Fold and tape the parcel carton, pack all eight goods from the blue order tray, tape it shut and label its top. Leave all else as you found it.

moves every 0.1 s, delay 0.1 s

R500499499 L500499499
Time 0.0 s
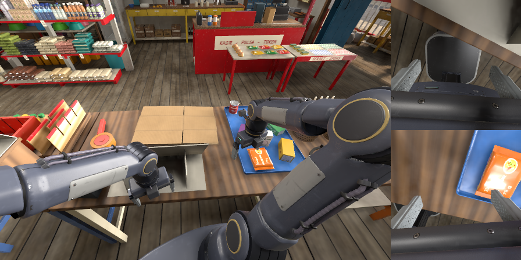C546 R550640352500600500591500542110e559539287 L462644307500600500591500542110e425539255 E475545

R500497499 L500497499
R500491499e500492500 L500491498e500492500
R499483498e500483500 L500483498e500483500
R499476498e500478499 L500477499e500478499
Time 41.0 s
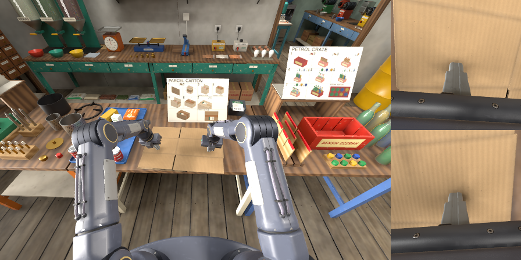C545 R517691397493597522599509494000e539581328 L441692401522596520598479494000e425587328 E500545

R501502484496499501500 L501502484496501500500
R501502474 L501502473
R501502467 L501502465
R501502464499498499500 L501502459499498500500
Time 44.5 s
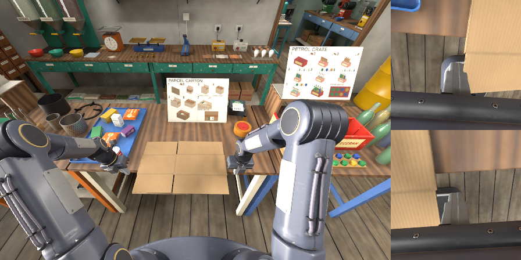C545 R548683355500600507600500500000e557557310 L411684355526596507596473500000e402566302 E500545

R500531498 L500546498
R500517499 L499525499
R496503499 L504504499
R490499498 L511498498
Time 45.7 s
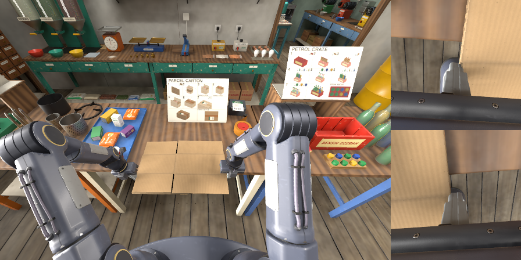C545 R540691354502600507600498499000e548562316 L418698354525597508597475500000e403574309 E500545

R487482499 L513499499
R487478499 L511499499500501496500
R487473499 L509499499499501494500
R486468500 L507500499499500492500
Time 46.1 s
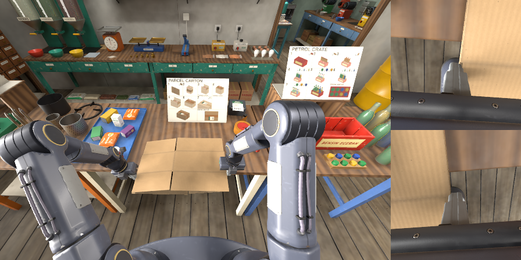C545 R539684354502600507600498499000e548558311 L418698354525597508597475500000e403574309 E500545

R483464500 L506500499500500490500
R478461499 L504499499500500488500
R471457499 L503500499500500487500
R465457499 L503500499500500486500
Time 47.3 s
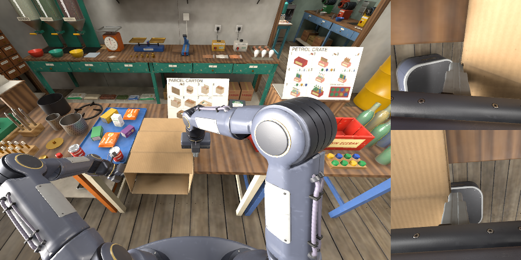C545 R495645355500600507600500500000e533546295 L420698354570571507572430500000e382595301 E500545

R481502499 L502498500500500498500
R497501499 L501499499500500499500
R515499499
R535499499
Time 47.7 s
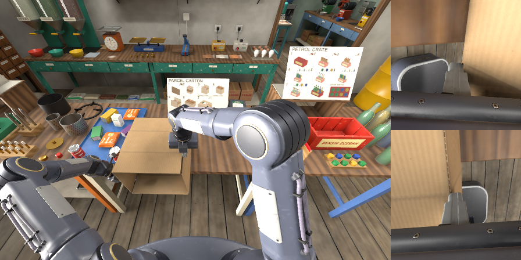C545 R486645354500600507600500500000e528548296 L420698354573568507568427500000e381597300 E500545

R552503499 L500499499
R560510499
R562519499
R559527499
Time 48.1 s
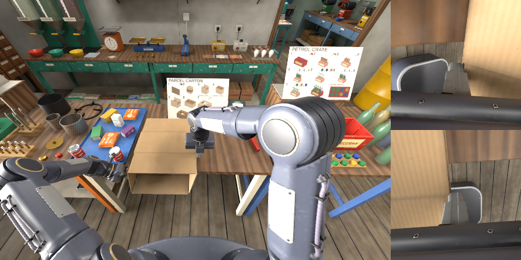C545 R504646354500600507600500500000e539545294 L420698354573568507568427500000e381598301 E500545

R554533499
R550538499
R540537499 L499500499
R533537498 L498500499
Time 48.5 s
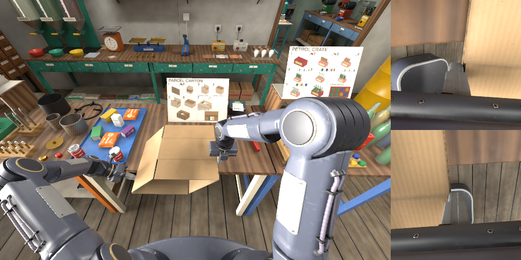C545 R527660354500600507600500500000e548547298 L420698354573568507568427500000e381598300 E500545

R529536498 L496500499
R526533499 L493500499
R524528499 L490500499
R522521499 L488500499
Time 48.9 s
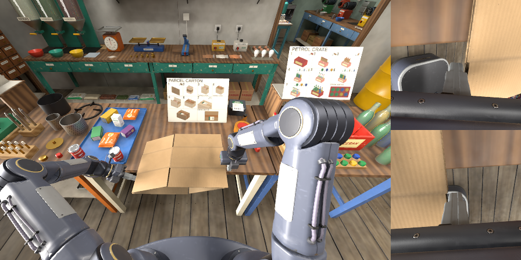C545 R540676354500600507600500500000e552553306 L418699354573568507568427500000e380598300 E500545

R516511499 L490500499
hold
R502500499
hold
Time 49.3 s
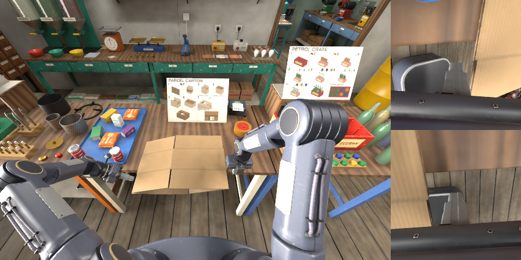C545 R546682354500600507600500500000e555556309 L413699354573568507568427500000e380599299 E500545

hold
R506477494 L498488490512505505540
R509454490501501500500 L495477481525510510540
R505442489502506500500 L494471474530513513540
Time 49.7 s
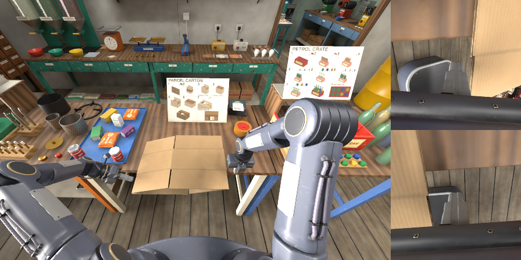C545 R548675352500600507600500500000e557554306 L413696351570570512571431488000e379597296 E500545

R496445492502511499500 L496474475529513512540
R485447498503515497500 L501476476530513512540
R476449501504518496540 L506478473531513512540
R470452503505520497540 L512481472530512512535
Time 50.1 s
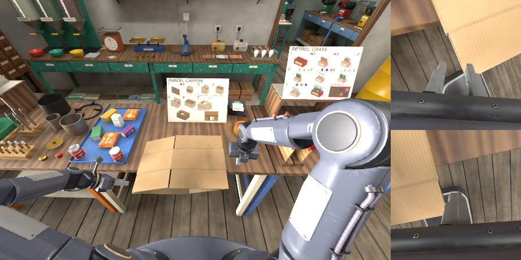C545 R544652351504599511599498483000e557542289 L412685341561573531575459449038e374582277 E500545

R466454505505521497540 L517484473530512512500
R465455506505520497540 L523488474530513512500
R466457505505519497540 L525491476529513512500
R465456505505520497540 L529494479530513512500
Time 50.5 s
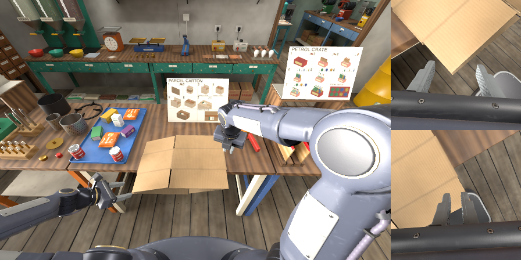C545 R531635353512598516590496458016e549538280 L418680332556566549569495428065e370583252 E500545

R465456505505520496540 L532496483530513512500
R465456505505520496540 L535498487530512512500
R466455506505520497531 L538501491530512512500
R468455507505520497500 L539503496530512512500
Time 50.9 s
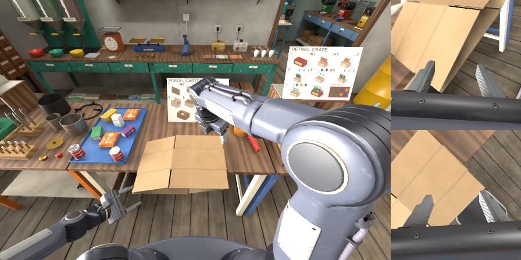C545 R514613356523596518571496430081e538538278 L433679324557549567549545425065e367605230 E500545

R471454509505520497500 L538505499529512512500
R473452512505520497500 L538507499524510510500e514565488
R478455513504518497500 L535507499517508508500e513551496
R487472509502512498500 L524504499510505504500e508530499
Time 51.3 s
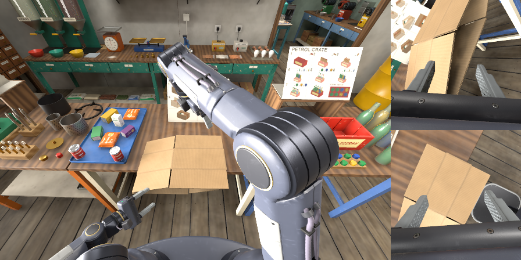C545 R503596360531593517551499414090e524542282 L447681324561532573530575442065e371635221 E500545

Le503510501
hold
R502500499
hold
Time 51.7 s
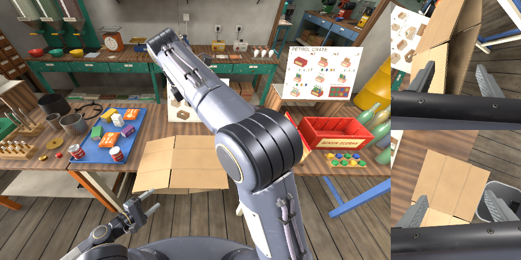C545 R499589362535592515541500409090e518546286 L453682324563528573525581447065e373643220 E500545

hold
L500500500
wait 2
L501500499
hold
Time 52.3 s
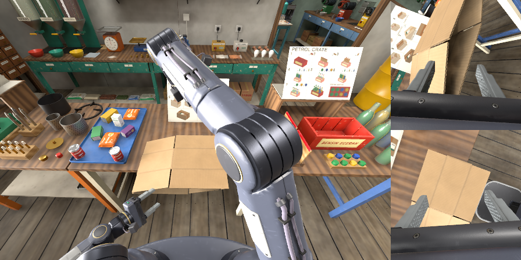C545 R499589362535592515541500409090e518546286 L453682324563528573525581447065e373642221 E500545

hold
L509496520500501500500
L516494541
L514496545500501500500
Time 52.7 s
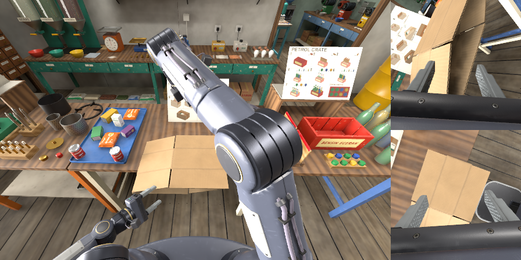C545 R499589362535592516541500409090e518546287 L455681330563528572525581447065e371643226 E500545

L506498537
L502499527
L501499517500500500460
L500498507500500500460
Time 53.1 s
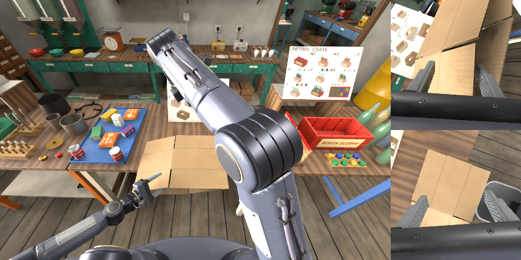C545 R499589362535592516541500409090e518546286 L458681344564528572525581447065e366643249 E500545

L499495501500500500460
L498491498
L497487497500500500460
L497485497500500500463
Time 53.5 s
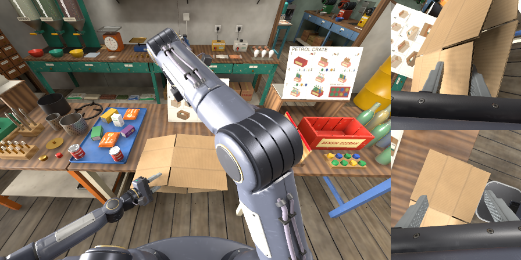C545 R499589362535592516541500409090e518546286 L457678345564528572525581446030e366641251 E500545

L496483498
L495481499
L495481499
L495481500
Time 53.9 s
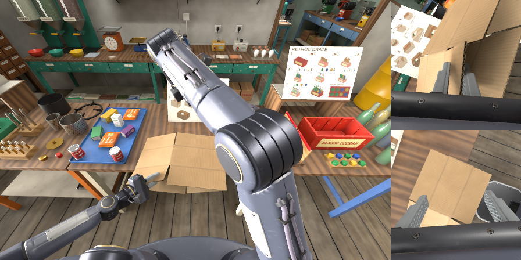C545 R499589362535592515541500409090e518546286 L455672345564528572525581446017e364634250 E500545

L497479502499499500500
Re499500501 L504467508495495501500e497440530
L512453513491492501500e505405550
L512448512489493500500
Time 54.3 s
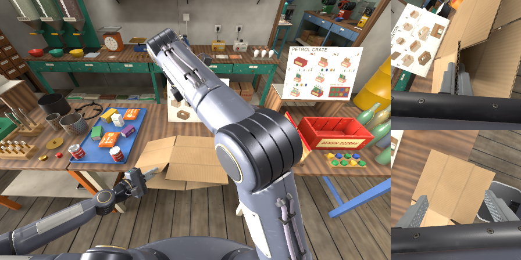C545 R499589362535592516541500409090e519546286 L454659348560531574527579445003e363620254 E500545

L506450509489495499500
L501449507490496499500
L500449508490496499500
L499452510489496498500
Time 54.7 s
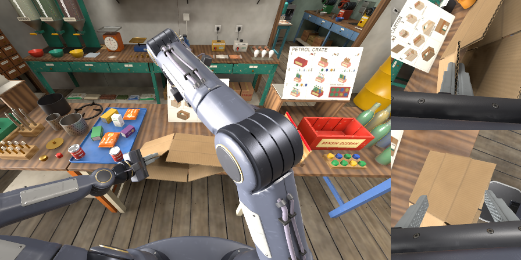C545 R499589362535592515541500409090e518546286 L456638352554543572533568435003e373579263 E500545

L500457511488497498500
L499462512485497498500
L500466513483498499500
L501472514482498499500
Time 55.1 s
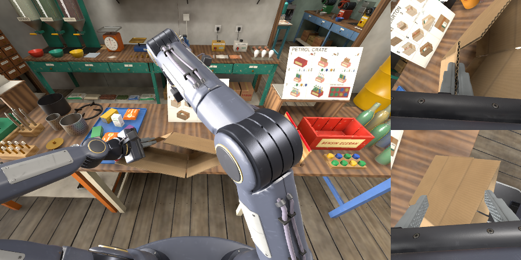C545 R499589362535592515541500409090e518546286 L455623356552554566537555426003e391555257 E500545

L501477514482499499500
L500482514483499499500
L499487514483500500500
L500490515482500500500
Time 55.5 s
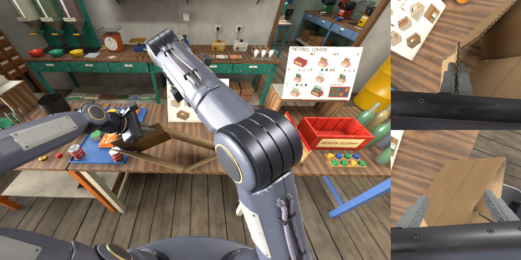C545 R499589362535592516541500409090e518546286 L455612363552570549540531414003e403546262 E500545

L501494515482500500500
L502497515482500499500
L502500516482500499500
L502503517483500499500
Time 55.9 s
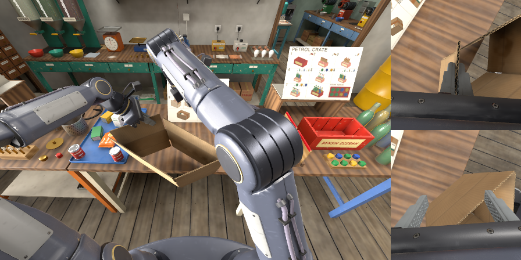C545 R499589362535592516541500409090e518546285 L455610370552581528539506408003e401552277 E500545

L502505517483500500500
L502504510489499500500
hold
L501498498
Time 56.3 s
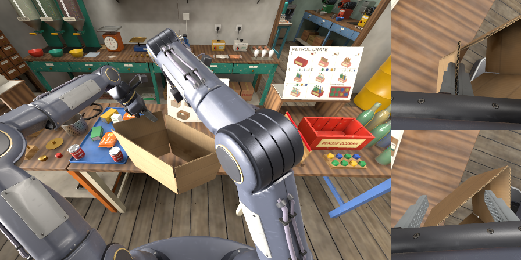C545 R499589361535592515541500409090e518546285 L455613376551585512540488409003e403559293 E500545

L501498498499500499500
hold
hold
hold
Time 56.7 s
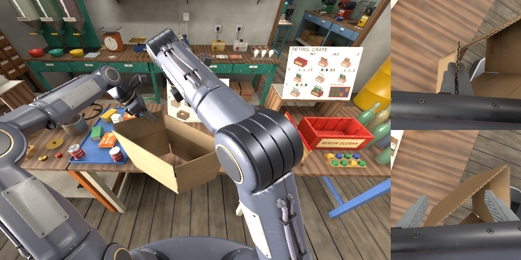C545 R499589362535592515541500409090e518546285 L455613376551585511540488409003e403560294 E500545

L501498498
L501498498
L502497497
hold
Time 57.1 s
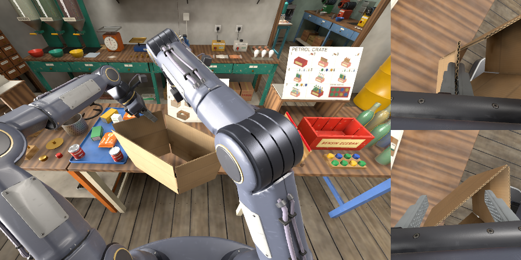C545 R499589361535592515541500409090e518546285 L455612376551585511540488409003e403560294 E500545

hold
hold
R497509479503500501490 L501499499
R493519459505500501500
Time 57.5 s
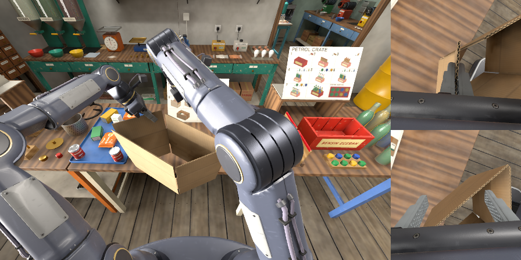C545 R499589361535592516541500409090e518546285 L455612376551585511540488409003e403559294 E500545

R491522448505500501500
R490522450504500500500
R491522453504500500500
R491524452505499501500
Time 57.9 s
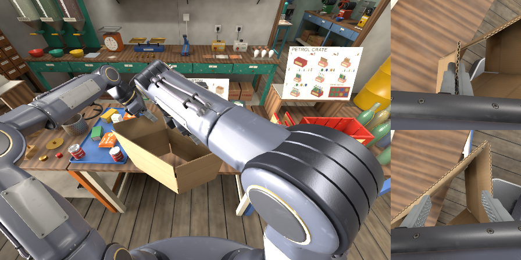C545 R495598344534591522541506409080e524539269 L455612376551585511540488409003e403559294 E500545

R493522457504500501500
R493523463503500501500
R495526478
R498530491501500500460
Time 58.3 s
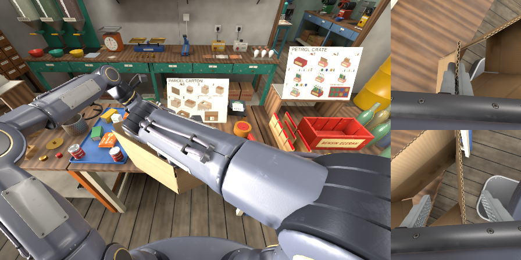C545 R491610324533590528542513410080e528536258 L455612376551585511540488409003e403560294 E500545

R500531499500500500460
R500528501500500500460
R501517501
R501506500500500501460
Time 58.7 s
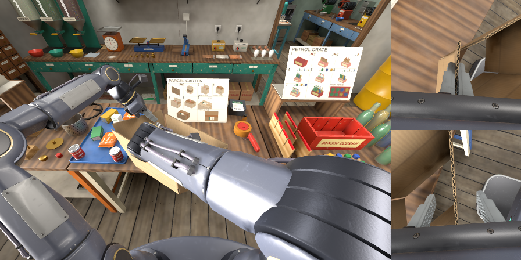C545 R491622324534590528542513410058e524537258 L455612376551585511540488409003e403560294 E500545

R501500499500500501460
R501499499500500500460
hold
hold
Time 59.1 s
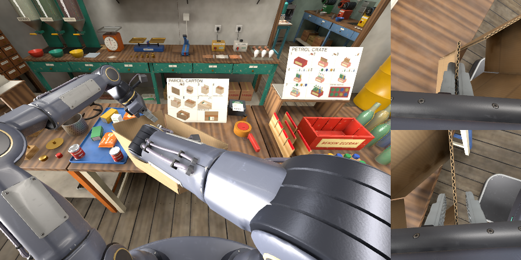C545 R490623324533590528541513410023e523537258 L455612376551585511540488409003e403560294 E500545

R502499499
hold
hold
hold
R510497512498487499500 L495499505501488500500
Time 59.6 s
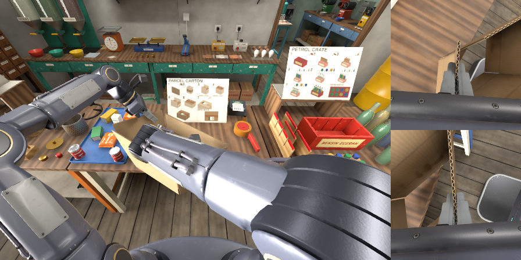C545 R491622324533590529542513410003e523537258 L455612376552585511540487409003e403560294 E500545

R520495526496474497500 L488500512502475501500
R524494532496467497500 L486500514502467502500
R524494533496464497500 L484501513503464503500
R523493534496463497500 L483501511502463504500
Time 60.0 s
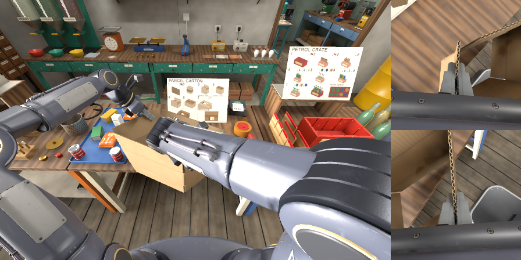C545 R497621334526590534568508427003e532535262 L451613380545585528567489426003e404555289 E500545

R523493537496460497500 L482502510501460505500
R523494539496459497500 L482502509499459506500
R523495540497458498500 L483502508498459506500
R520496533499464499500 L485500511499464505500
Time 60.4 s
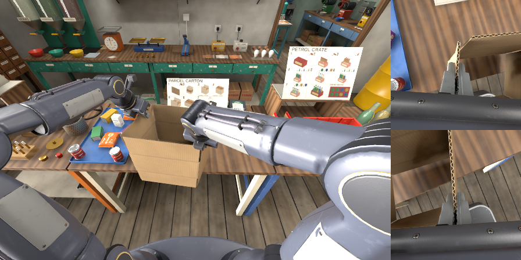C545 R506619350508592538597502475003e546535270 L443614385517587546596495474003e412548284 E500545

R517497526500470499500 L488499515500470503500
R514497522501472499500 L488498516500472501500
R514498521501474499500 L489498516500474501500
R513498522501476500500 L491498514500476501500
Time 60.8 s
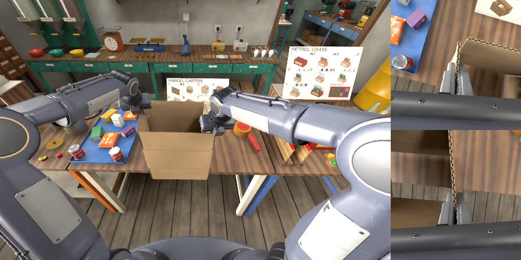C545 R513618362493593537599501517003e554537276 L437614390493588547599499516003e420547290 E500545

R513499522501477500500 L492499512499477501500e514510522
R511499517501478500500 L492499506500479500500
R508498510501480499500 L492499500500480500500
R506498505501482499500 L492498495500483500500
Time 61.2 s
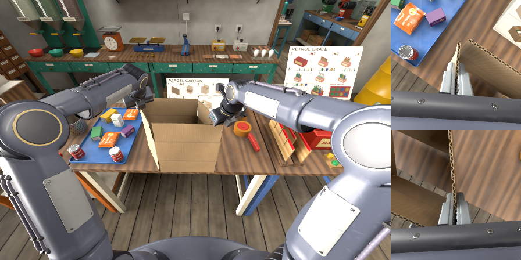C545 R519618372479593531585501552003e559540283 L433614396476588541586499552003e426550297 E500545

R505499502501485500500 L494499494499486500500
R503499501501491500500 L496499496499491500500
R500499500501498500500 L499499499499498500500
R493500500501507500500 L499500504500508500500
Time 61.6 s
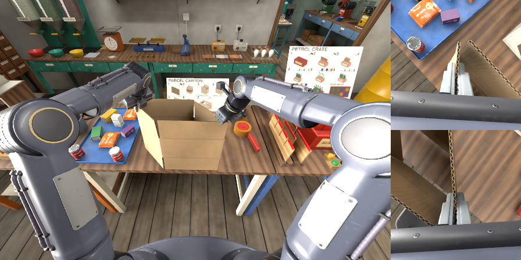C545 R521618374474593527573501568003e562542286 L430614395468588536574500568003e429550299 E500545

R486501501501516500500 L500502511500517500500
R479502502500523500500 L500503516500524500500
R476503503500527500500 L501503518500528499500
R474503504500529500500 L502503518500530499500
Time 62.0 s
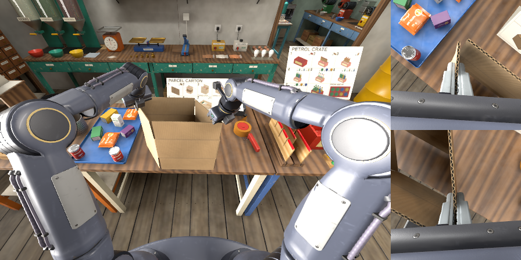C545 R516618375481593533586500551003e556541286 L430615400476588541586500550003e426551300 E500545

R474503506500529501500 L503503515500529499500
R477502506500526501500 L504502512500526500500
R482501505501520501500 L504501508501521500500
R490500502501511501500 L503500504501512500500
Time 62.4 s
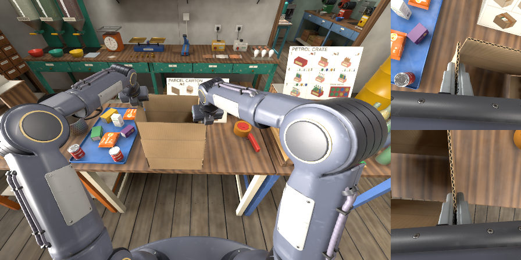C545 R505620377496593537599500511003e541542288 L431616407495588547599500511003e419556302 E500545

L502499500500504500500
R501499499
hold
L501499499
